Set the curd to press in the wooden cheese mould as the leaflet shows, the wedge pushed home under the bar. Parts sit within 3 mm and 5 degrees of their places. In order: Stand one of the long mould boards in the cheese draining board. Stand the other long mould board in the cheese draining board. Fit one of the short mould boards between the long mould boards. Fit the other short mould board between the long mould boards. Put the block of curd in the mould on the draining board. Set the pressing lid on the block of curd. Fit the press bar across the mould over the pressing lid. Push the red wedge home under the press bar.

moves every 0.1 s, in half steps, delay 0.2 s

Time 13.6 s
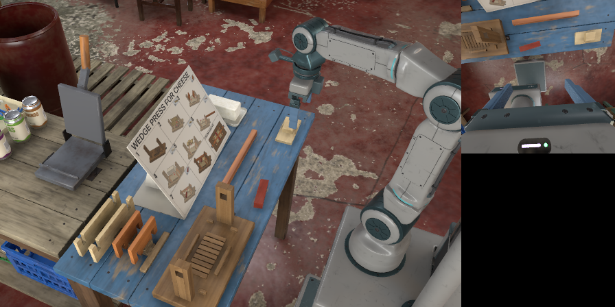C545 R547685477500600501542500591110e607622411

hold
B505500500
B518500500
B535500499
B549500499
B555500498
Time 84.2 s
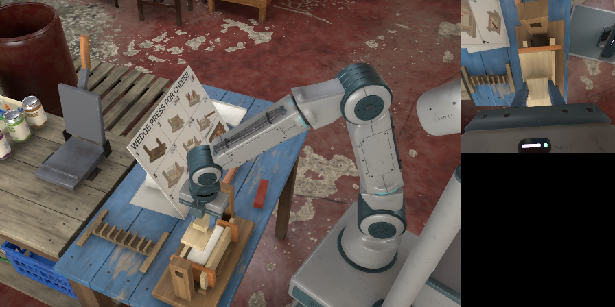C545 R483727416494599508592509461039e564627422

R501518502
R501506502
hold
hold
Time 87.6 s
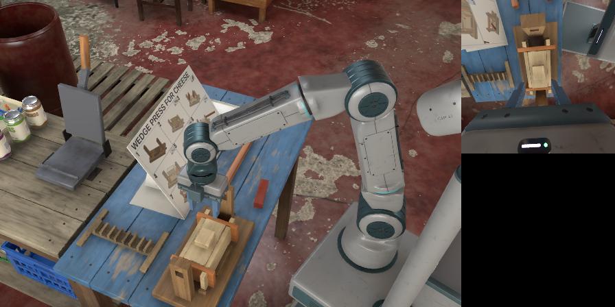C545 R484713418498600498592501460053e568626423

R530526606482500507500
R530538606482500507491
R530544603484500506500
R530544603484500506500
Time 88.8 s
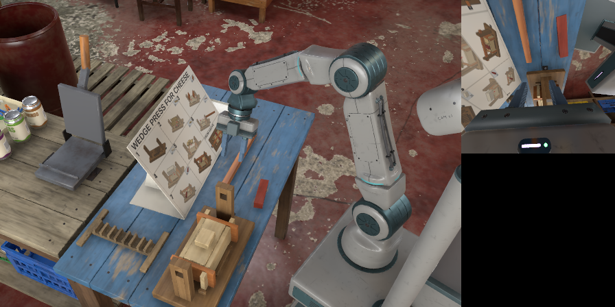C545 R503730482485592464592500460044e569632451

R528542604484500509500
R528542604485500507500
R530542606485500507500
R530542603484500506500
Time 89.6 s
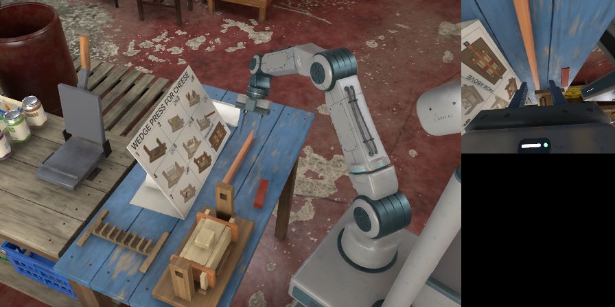C545 R515746521478580445592499461044e566654483

R525540591487500506500
R521538574488500505500
R515534545
R507530520
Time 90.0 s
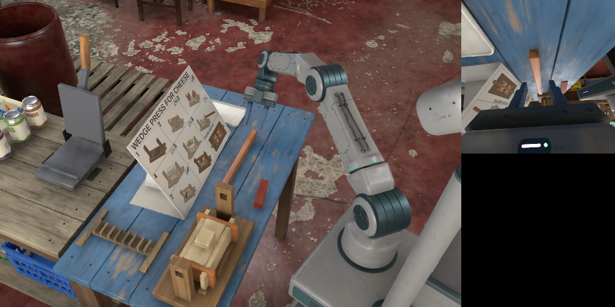C545 R521755541474573437592499462044e568677500

R500516503
hold
hold
R500500500
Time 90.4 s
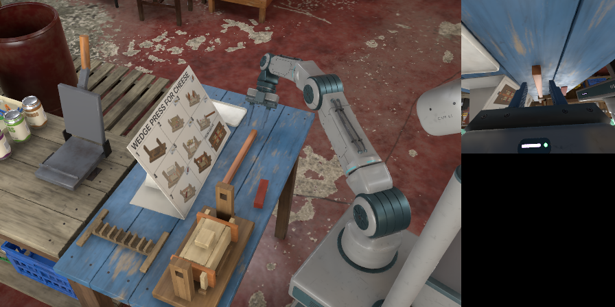C545 R522760545474572435592499462044e568689505

hold
R500506500
R499518498
R497530497
R499536498
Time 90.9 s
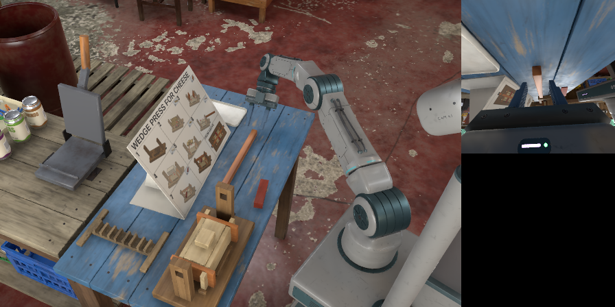C545 R522760545474572436592499461044e568689505

R500532500
R500522500
R500512500
hold
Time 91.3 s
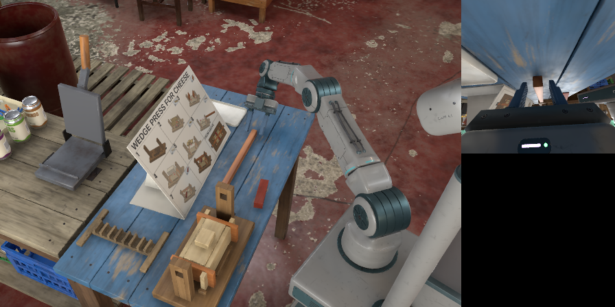C545 R522767544474572436592499462044e568692506

hold
R500500500498500501460
R500500500498500501460
R500500500500500500467
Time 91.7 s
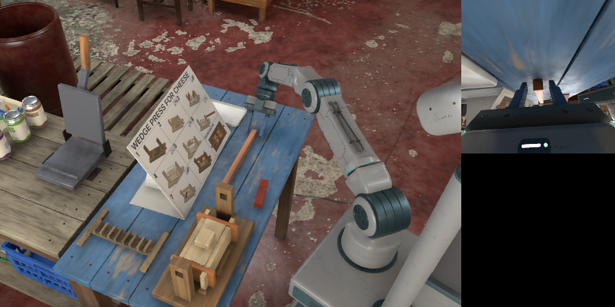C545 R522768544474572435592499462033e568693506

hold
hold
hold
R500484500
R502466499
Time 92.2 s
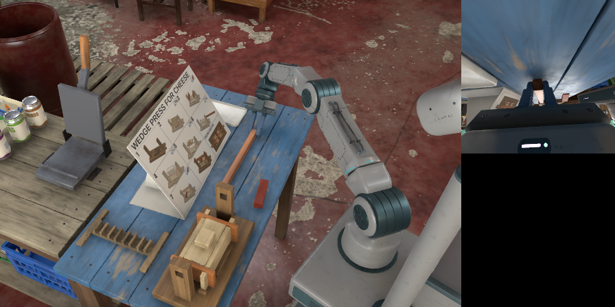C545 R522768544474572435592499462019e568693506

R504444492
R507432481
R516422463
R524418445
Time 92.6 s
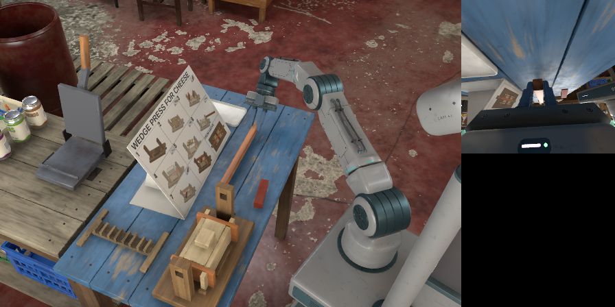C545 R522759543474572436592499461019e569685504

R528418434497502500500
R528422434
R525430442
R521442453
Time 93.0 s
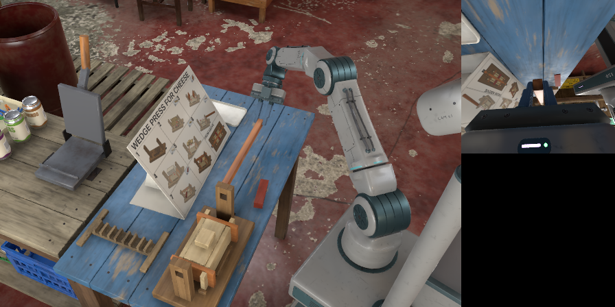C545 R527743531473572436592499460019e573664494

R514460470
R509476482
R504488492
hold
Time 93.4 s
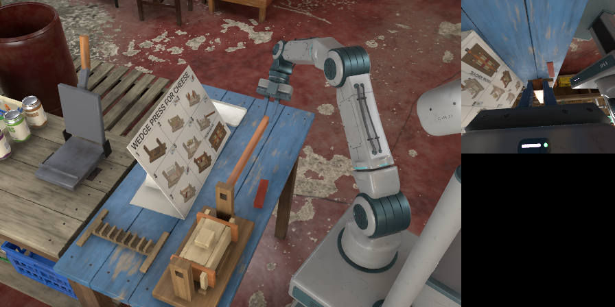C545 R530734525473572436592499460019e576655488

R500498497498500501500
hold
hold
R496498493
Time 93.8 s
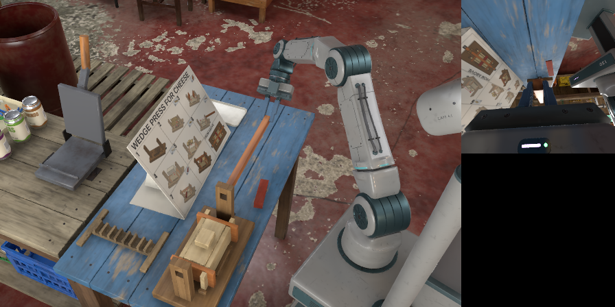C545 R531733524473572436592499460019e576654487

R494498484
R492498481498500501500
R494500484
R495500488
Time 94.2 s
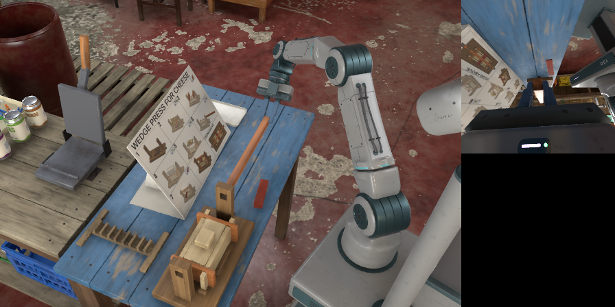C545 R530733522473572436592499460019e576653486

R495498488
R497498490
hold
R500500500
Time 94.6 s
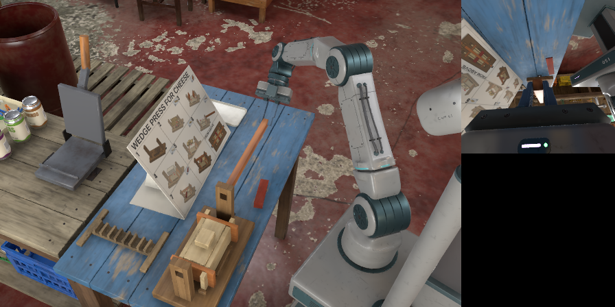C545 R529733520473571436592499460019e576652485

hold
hold
R492498478
R481498456
R470498431
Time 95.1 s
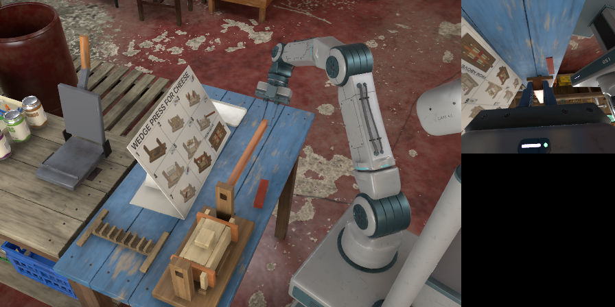C545 R529733519473571436592499460019e576651484

R465498419
R463500410
R462498409
R463498410
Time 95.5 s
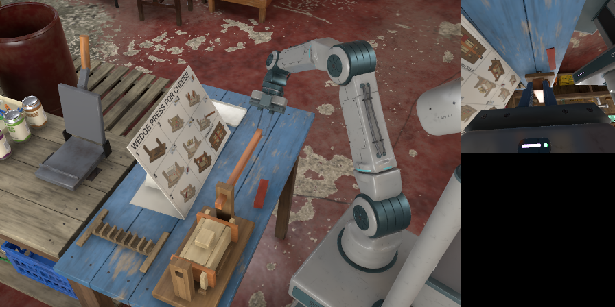C545 R523733505472571436592500460019e575646478

R463498410
R463500410e499476462
R462500412e499478464
R464498415
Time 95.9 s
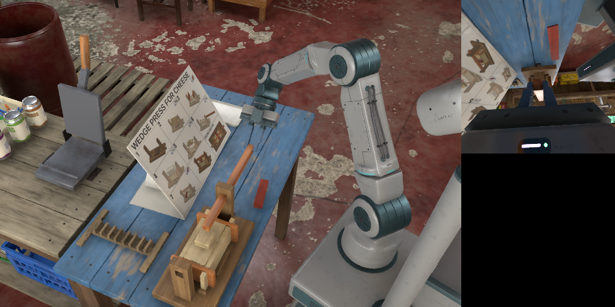C545 R515733487472571436592500460019e573639468

R465498419
R470498431
R478500446
R485500460
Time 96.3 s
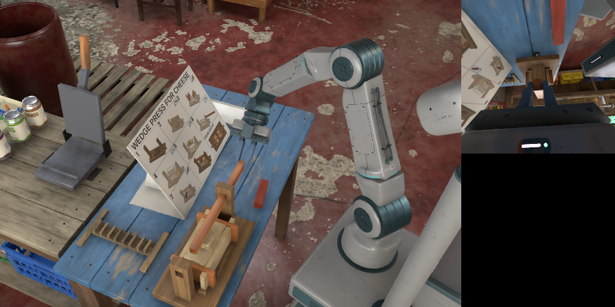C545 R507733469472571436592500460019e572634459

R488498471
R490498479
R493498482
R496500485
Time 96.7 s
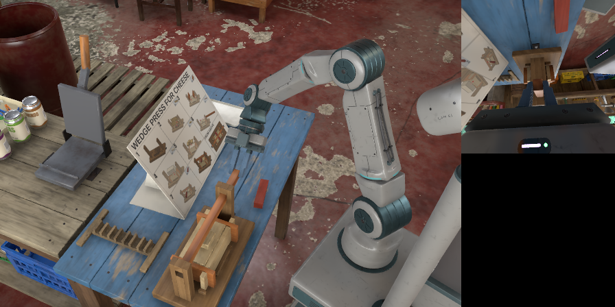C545 R504733463472571436592500460019e572633457

R494500487
R496498493
hold
hold
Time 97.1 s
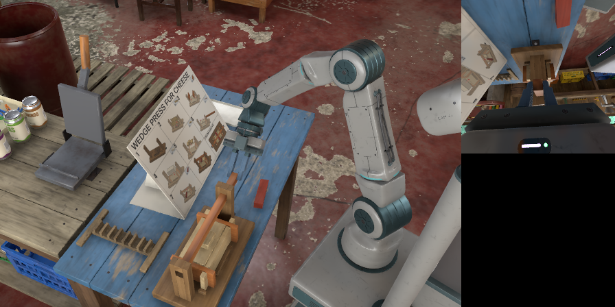C545 R503733460472571435592500460019e572633456

hold
R494500487
R489500475
R486500465
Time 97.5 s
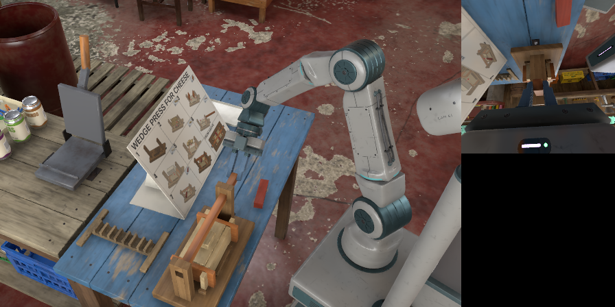C545 R503733460472571436592500460019e571633455

R486498465
R488498468
R491498477
R495500488
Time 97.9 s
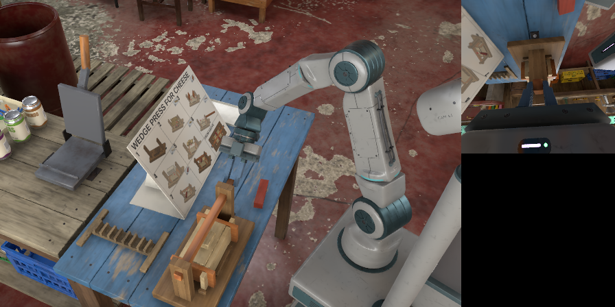C545 R500733453472571435592500460019e571632453

hold
hold
hold
R500500500500500500515
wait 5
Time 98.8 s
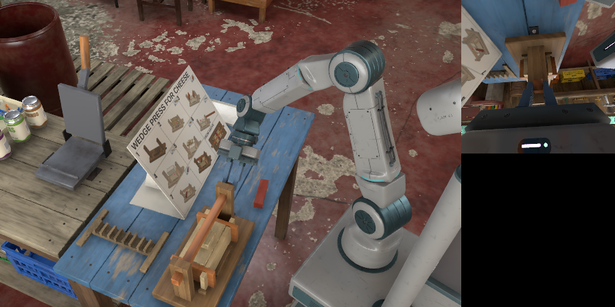C545 R499733451472571435592500460019e570632452

hold
hold
R501492504
R505478512
R508466519502500499500
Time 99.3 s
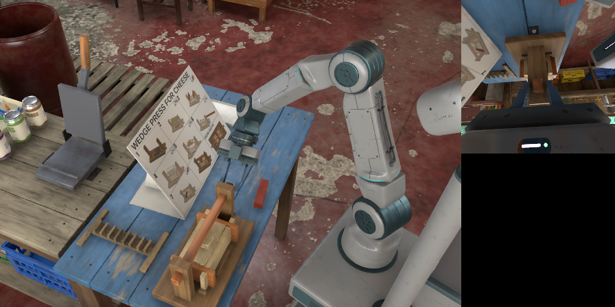C545 R499733451472571435592500460034e571632452

R511464525504498499500
R514490538510496497518
R521536558519492492500
R532574565527490488500
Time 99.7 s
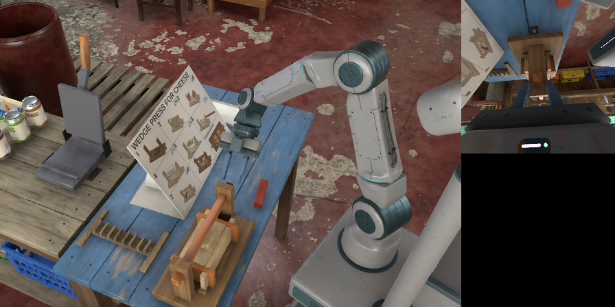C545 R500727454472572436592500460034e573630450

R542590556532488488500
R555590534533488490500
R564590517533488490500
R566582504531488490500
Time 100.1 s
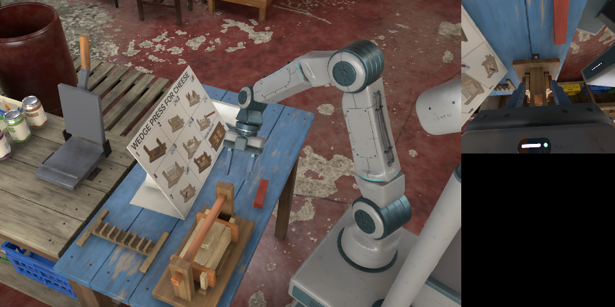C545 R508741466483585450595500467052e570633454

R559568495526490491500
R545550491522494495500
R530532493513496497500
R517516496507498499500
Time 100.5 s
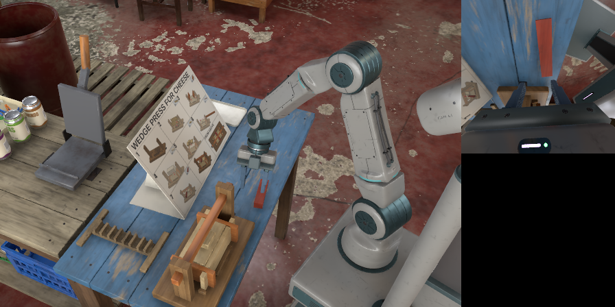C545 R519755467491593464597500474052e569632453

R507506499
R503502500502500499500
R500500500
hold
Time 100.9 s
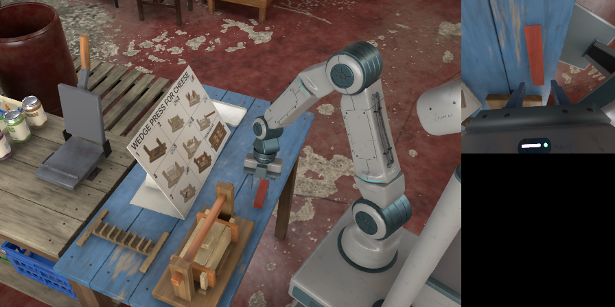C545 R523760466492595470597501476052e569632451

R500502500
R500514500
R500526500
R500534500
